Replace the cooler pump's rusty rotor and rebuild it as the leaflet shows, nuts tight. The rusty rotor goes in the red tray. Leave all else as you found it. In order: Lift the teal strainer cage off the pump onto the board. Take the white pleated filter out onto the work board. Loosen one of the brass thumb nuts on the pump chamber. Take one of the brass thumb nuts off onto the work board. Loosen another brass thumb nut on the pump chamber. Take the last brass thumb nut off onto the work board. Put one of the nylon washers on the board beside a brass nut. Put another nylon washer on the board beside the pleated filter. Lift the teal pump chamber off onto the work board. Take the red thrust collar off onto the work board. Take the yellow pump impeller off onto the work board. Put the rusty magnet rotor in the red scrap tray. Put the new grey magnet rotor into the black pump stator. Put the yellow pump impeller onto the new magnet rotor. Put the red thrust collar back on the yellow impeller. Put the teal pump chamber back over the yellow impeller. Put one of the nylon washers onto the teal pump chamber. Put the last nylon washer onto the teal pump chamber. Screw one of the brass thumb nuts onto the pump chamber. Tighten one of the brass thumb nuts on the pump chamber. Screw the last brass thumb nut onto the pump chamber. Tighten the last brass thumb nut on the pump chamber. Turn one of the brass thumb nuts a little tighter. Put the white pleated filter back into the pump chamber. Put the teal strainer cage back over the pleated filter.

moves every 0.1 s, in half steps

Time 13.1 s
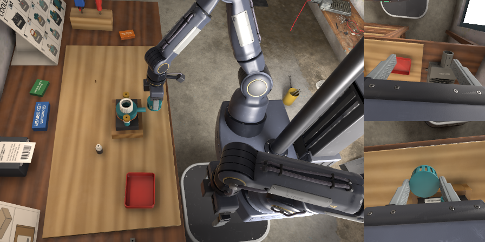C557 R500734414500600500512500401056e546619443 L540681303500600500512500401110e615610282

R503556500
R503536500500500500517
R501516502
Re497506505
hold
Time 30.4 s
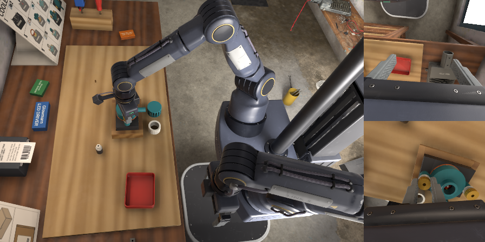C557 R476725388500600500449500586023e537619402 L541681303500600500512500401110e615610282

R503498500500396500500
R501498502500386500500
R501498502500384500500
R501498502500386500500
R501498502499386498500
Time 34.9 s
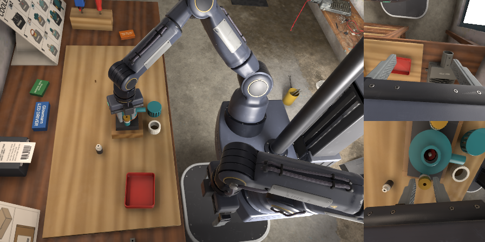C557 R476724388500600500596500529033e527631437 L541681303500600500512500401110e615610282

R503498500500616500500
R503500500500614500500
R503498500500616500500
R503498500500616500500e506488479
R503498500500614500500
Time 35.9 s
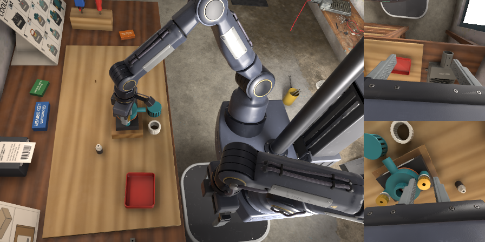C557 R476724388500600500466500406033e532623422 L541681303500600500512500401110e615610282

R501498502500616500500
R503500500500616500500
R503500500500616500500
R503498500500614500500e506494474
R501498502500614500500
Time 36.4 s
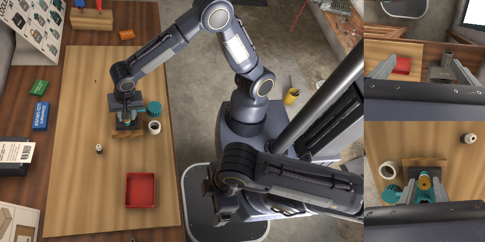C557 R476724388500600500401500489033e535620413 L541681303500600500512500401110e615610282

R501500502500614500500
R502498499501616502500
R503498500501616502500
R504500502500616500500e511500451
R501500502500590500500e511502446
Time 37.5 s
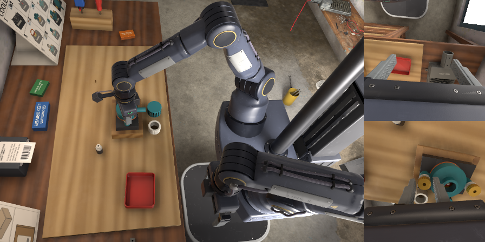C557 R476724388500600500462500593033e538619398 L541681303500600500512500401110e615610282

hold
hold
hold
hold
hold
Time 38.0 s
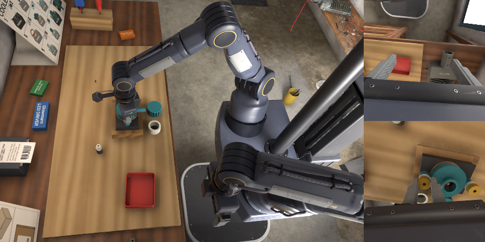C557 R476724388500600500463500593023e538619398 L541681303500600500512500401110e615610282

R500498500500492500500e500502494
R500498500500450500500e500502497
R500498500498406501500
R501500502498388501500
R501500502500384500500
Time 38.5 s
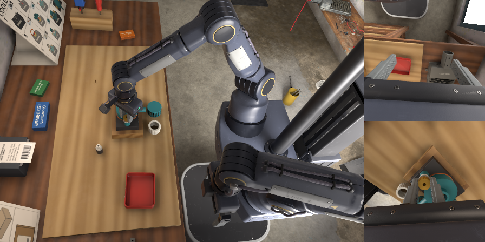C557 R476724388500600500411500546022e538619402 L541681303500600500512500401110e615610282

R501500502500386500500
R501498502500386500500
R501498502499386498500
R501498502499386498500
R501498502500384500500
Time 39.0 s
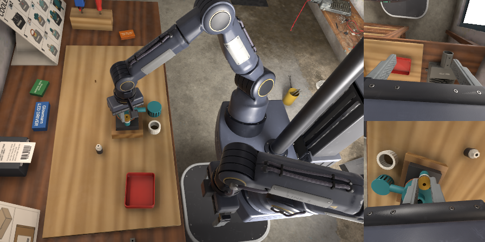C557 R476724388500600500419500442022e535620412 L541681303500600500512500401110e615610282

R501498502500388500500
R501498502500386500500
R501498502500384500500
R501498502500386500500
R501498502500386500500
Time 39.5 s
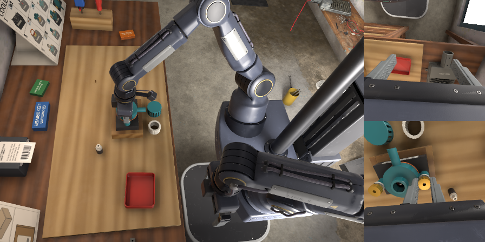C557 R476724388500600500513500401022e533622420 L541681303500600500512500401110e615610282

R501498502500384500500
R500498500500382500500
R500498500500384500500
R500498500500386500500
R501498502500382500500
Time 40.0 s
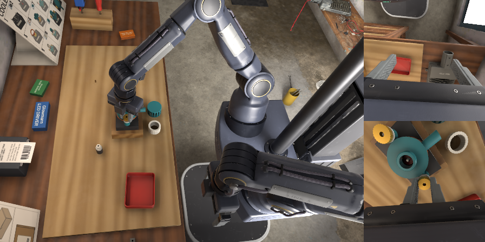C557 R476724388500600500595500469022e530625428 L541681303500600500512500401110e615610282

R503498500500386500500
R503498500500386500500
R503498500500386500500e486522530
R503498500500386500500
R503498500500386500500
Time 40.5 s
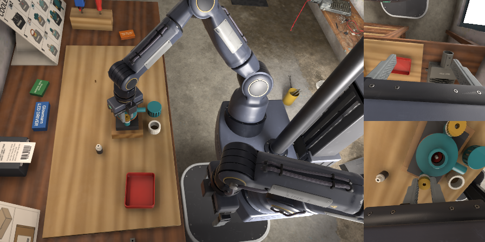C557 R476724388500600500578500562022e528630436 L540681303500600500512500401110e615610282

R503498500500386500500
R503498500500384500500
R503498500500384500500
R503498500500384500500e485532529
R503498500500384500500
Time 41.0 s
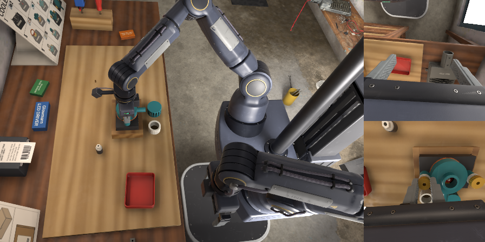C557 R476724388500600500469500595022e525637443 L541681303500600500512500401110e615610282

R501498502500394500512
R501498502500436500500
R501498502500476500500
hold
hold
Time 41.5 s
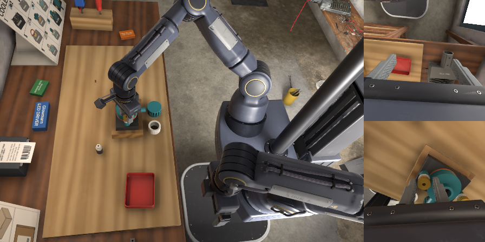C557 R476724388500600500434500575034e523640445 L541681303500600500512500401110e615610282

hold
R503500500500508500500
R503500500500548500500
R502498499500592500500
R502498499500610500500
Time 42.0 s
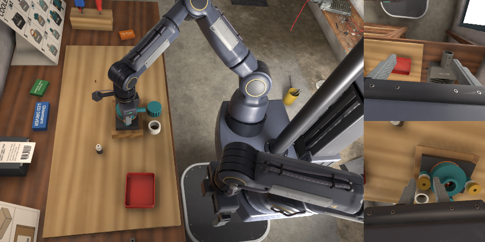C557 R476724388500600500476500597034e524638443 L541681303500600500512500401110e615610282

R503498500500614500500
R503498500500614500500e507484484
R501498502501614502500
R501498502500616500500
R503498500500614500500
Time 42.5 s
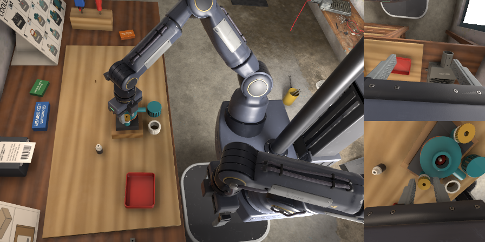C557 R476724388500600500575500567034e527632438 L541681303500600500512500401110e615610282

R500498500500616500500
R502498499500614500500
R503498500500614500500
R503498500500614500500
R501498502500616500500
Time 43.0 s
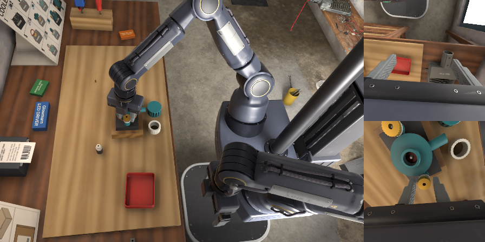C557 R476724388500600500593500464034e530627431 L541681303500600500512500401110e615610282

R501500502500612500500
R501500502500612500500
R503498500500614500500e506492476
R502498499500616500500
R501498502500612500500
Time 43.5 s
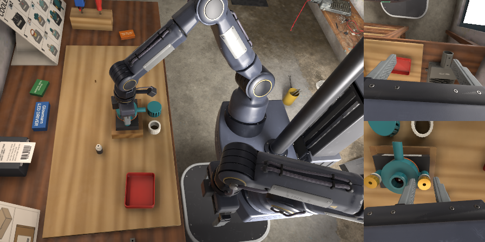C557 R476724388500600500512500401034e532623424 L541681303500600500512500401110e615611282

R501498502500614500500
R503498500500614500500
R502498499500614500500
R501498502500614500500
R501500502500614500500
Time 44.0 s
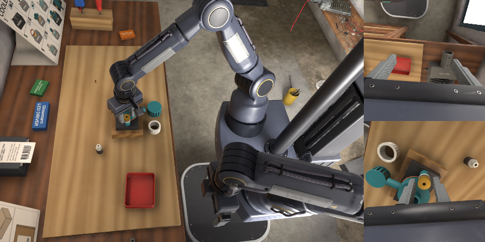C557 R476724388500600500418500443034e534621415 L541681303500600500512500401110e615611282

R503500500500614500500
R503498500500616500500
R503498500500616500500
R501500502500614500500
R501500502500608500500e505498469
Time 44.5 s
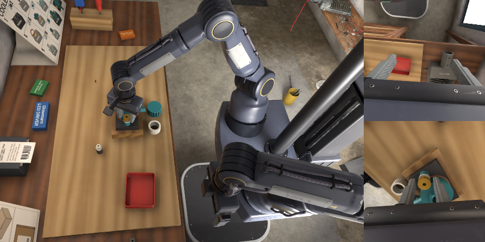C557 R476724388501600500412501547034e537619405 L541681303500600500512500401110e615611282

R501498502501564502500
hold
R503498500500502500500
hold
R501498502500500500466
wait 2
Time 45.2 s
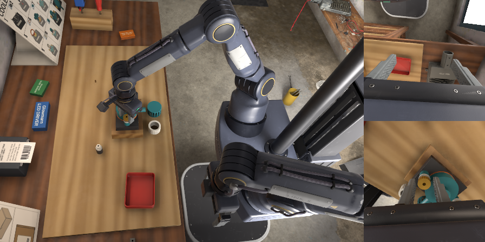C557 R476724388500600500422500563034e537619403 L541681303500600500512500401110e615610282

hold
hold
hold
R503500500500492500500
R503500500500452500500
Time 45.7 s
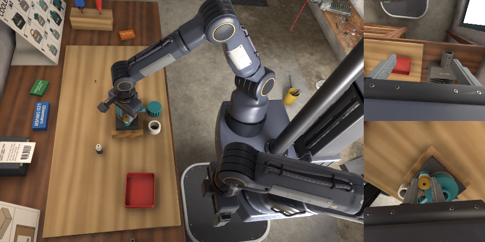C557 R476724388500600500421500561023e537619403 L541681303500600500512500401110e615610282

R503500500500408500500
R503500500500390500500
R503498500499384498500
R503498500499384498500
R503498500500386500500
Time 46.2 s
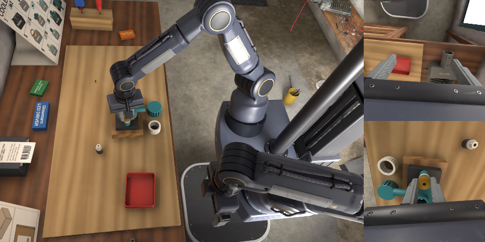C557 R476724388500600501410500457023e535620412 L541681303500600500512500401110e615610282

R503498500500386500500
R503498500499386498500
R503498500499384498500
R503498500500386500500
R503498500500388500500e489514536
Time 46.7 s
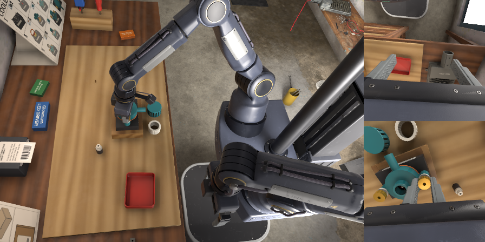C557 R476724388500600500496500400023e533622420 L541681303500600500512500401110e615610282

R503498500500388500500
R501496502500386500500
R501496502500386500500
R501496502500388500500
R501496502500384500500
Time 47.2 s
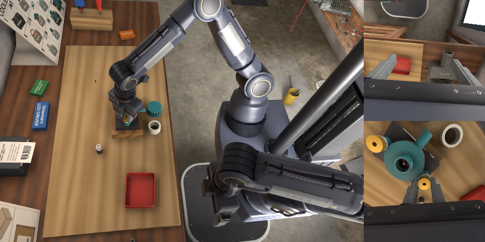C557 R476724388500600500587500450023e530625429 L541681303500600500512500401110e615610282

R501496502500386500500
R501496502500386500500
R501496502500388500500
R501496502500386500500
R501496502500388500500
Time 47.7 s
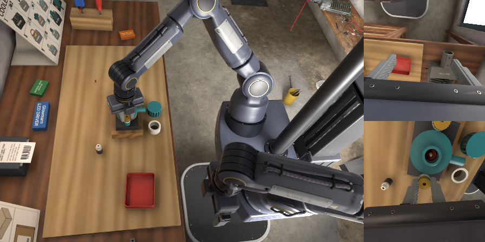C557 R476724388500600500590500544023e528630435 L541681303500600500512500401110e615610282

R501496502500384500500
R501494502500386500500e490524525
R503494500500386500500
R503494500500386500500
R503494500500386500500
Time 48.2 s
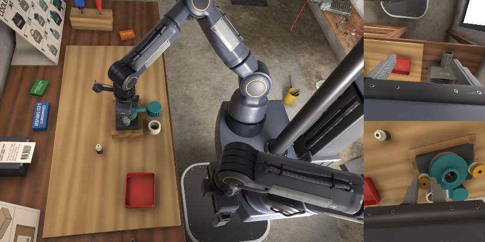C557 R476724388501600500502500600023e525636442 L541681303500600500512500401110e615611282

R503494500500386500500
R503498500500392500500
R502500499500432500500
hold
hold
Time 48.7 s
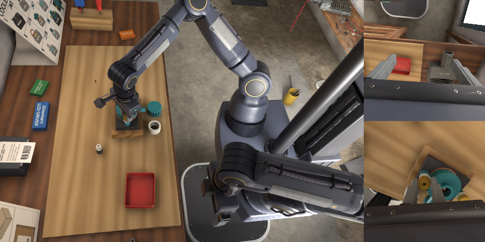C557 R476723388500600500435500576023e524639445 L541681303500600500512500401110e615611282

hold
R503478497500508500500
R503460492500524500500
R507474471498558501500
R507502452500592500500e489492462
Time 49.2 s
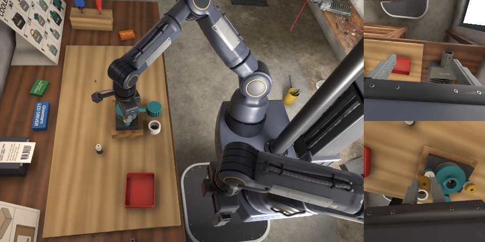C557 R477718384500600500463500593023e525636442 L541681303500600500512500401110e615611282

R507526449500606500500e481500456
R506542458500606500500
R507552468500610500500
R506554476500610500500
R504558483500612503500
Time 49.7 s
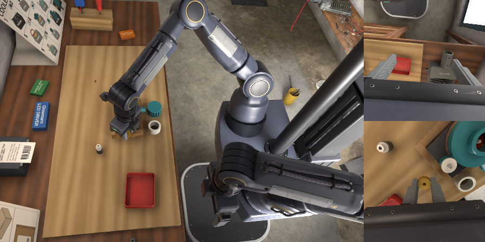C557 R477732374501600500560500580023e521637430 L541681303500600500512500401110e615610282

R502560487501608502500
R502558493500606500500
R503554497498596501500
R503546500498562501500
R503534500500526500511
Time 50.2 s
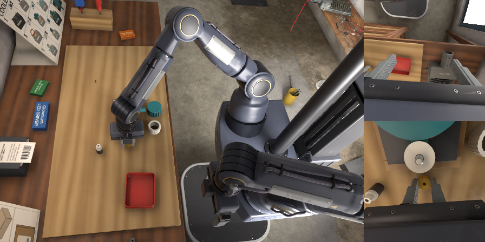C557 R478747373500600500599500514023e517639421 L541681303500600500512500401110e615610282

R501516502
R501504502500502500500
hold
hold
hold
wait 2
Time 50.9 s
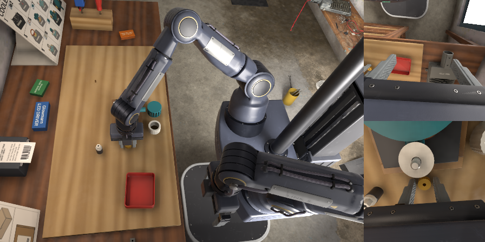C557 R478748373500600500599500512034e517640420 L541681303500600500512500401110e615610282

R503472500500504500500
R501448502500514500500
R503442503500552500500
R501446504500592500500e528464492
R501448507500610500500e529464491
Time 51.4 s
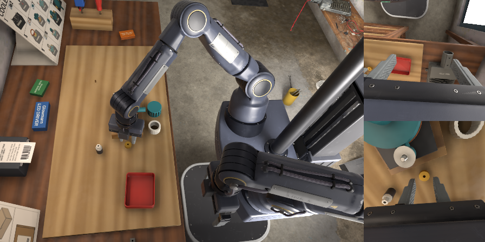C557 R478737373500600500597500474034e522633420 L541681303500600500512500401110e615610282

R499446511500616500500
R499446517500616500500
R500450521500614500500
R498454528500612500500
R498456531500612500500
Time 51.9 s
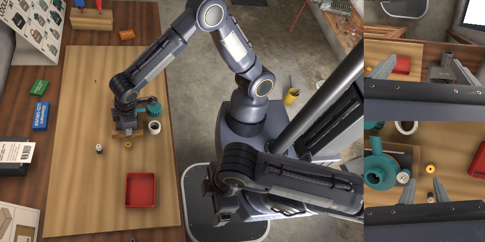C557 R477723378499600500521500402034e532623417 L541681303500600500512500401110e615610282

R497460537500614500500
R497464539500612500500
R496468545500614500500
R496474545500612500500
R496480548500612500500
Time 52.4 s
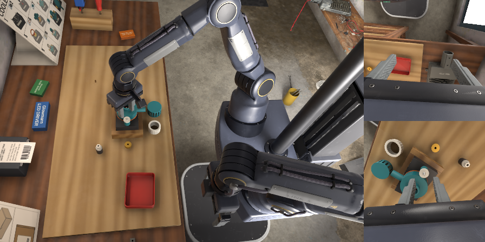C557 R476714389500600500423500437034e539617416 L541681303500600500512500401110e615610282

R496484551500612500500
R496490554500612500500
R496494554500612500500
R496502554500614500500e500500497
R495508549500612500500
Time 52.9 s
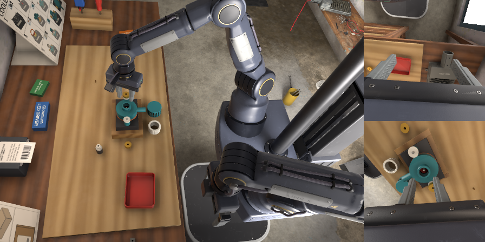C557 R474712404500600500408500539034e542615414 L541681303500600500512500401110e615610282

R496518548500612500500
R496526545500614500500
R499536533500610500500
R500542521502600499500e478522443
R501540510503562500500e478524437
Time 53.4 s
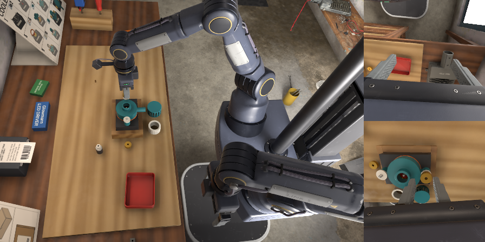C557 R473720414501600499487501599034e537618406 L541681303500600500512500401110e615610282

R500532503501520502500e484520456
R501518502e490512479
hold
R504500502500500500500
hold
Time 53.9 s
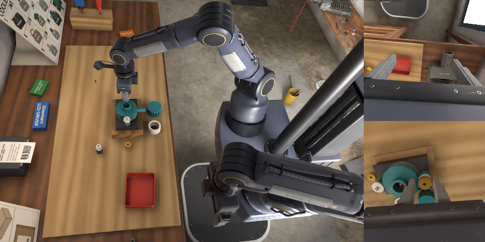C557 R473725414500600500497500600034e535621400 L541681303500600500512500401110e615610282

R501498502
hold
R501498502500500500466
hold
hold
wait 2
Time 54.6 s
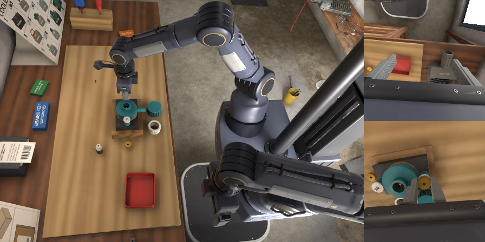C557 R473725414500600500497500600024e535621400 L541681303500600500512500401110e615610282

hold
R502500499500472500500
R502500499500426500500
R502500499500396500500
R502500499498386501500
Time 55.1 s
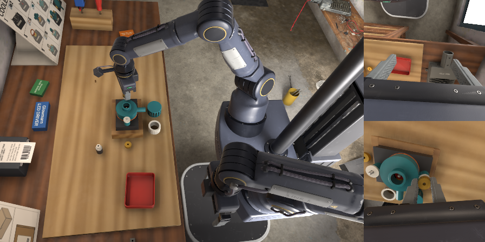C557 R473725414501600500452500588024e535620405 L541681303500600500512500401110e615610282

R502500499498382501500
R502500499500384500500
R502500499500384500500
R502498499499384498500
R502498499499384498500
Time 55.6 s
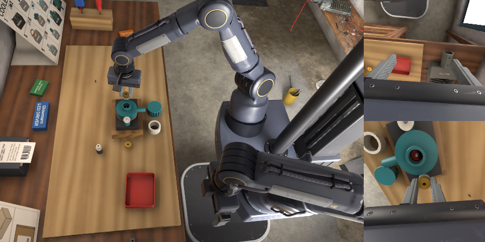C557 R472725414500600501400500495024e536619416 L541681303500600500512500401110e615610282

R503498500499384498500
R503498500499384498500
R503498500499384498500
R503498500499384498500
R503498500500384500500
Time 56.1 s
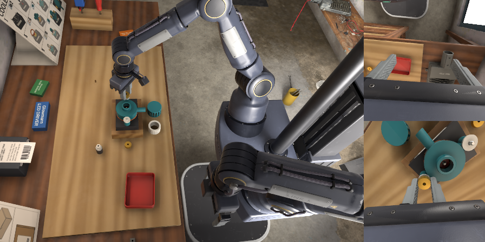C557 R472725414500600500459500409024e536621426 L541681303500600500512500401110e615610282

R503498500500384500500
R503498500500386500500
R503498500500384500500
R503498500500384500500
R503498500500384500500
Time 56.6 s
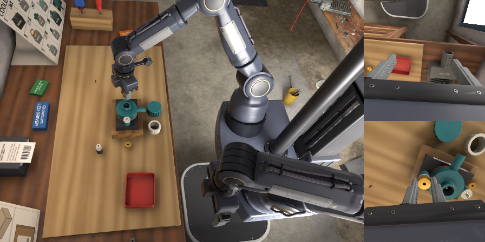C557 R472725414500600500563500422024e535623434 L541681303500600500512500401110e615610282

R503498500500382500500
R503498500500384500500
R503498500500384500500
R501498502500386500500
R501498502500382500500
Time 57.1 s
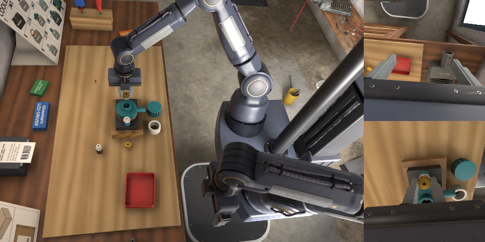C557 R473724414500600500598500522024e535626441 L541681303500600500512500401110e615610282

R501498502500384500500
R501498502500384500500
R501498502500384500500
R501498502500384500500
R501498502500386500500
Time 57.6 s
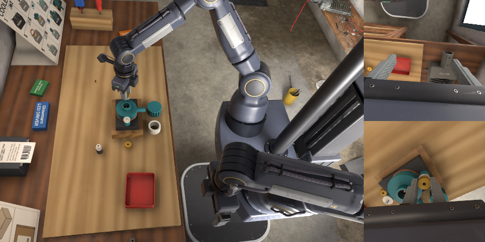C557 R473724414500600500524500597024e534630448 L541681303500600500512500401110e615610282

R500498500500384500500
R500498500500412500510e495518522
R502498499500456500500
hold
hold
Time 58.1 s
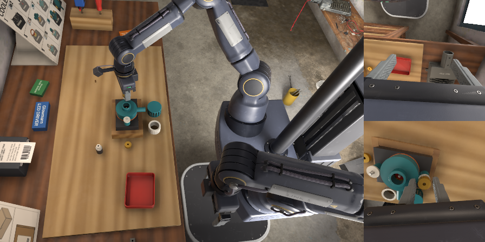C557 R472724414501600500462500592034e533633452 L541681303500600500512500401110e615610282

R503500500
hold
R503498500500524500500
R503498500500570500500
R502498499500600500500
R502498499501610502500
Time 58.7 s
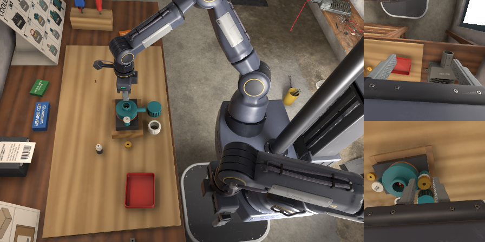C557 R473724414501600500496500600034e533631449 L541681303500600500512500401110e615610282

R501498502501610502500
R501498502500610500500
R503498500500610500500
R502498499500610500500
R502498499500612500500
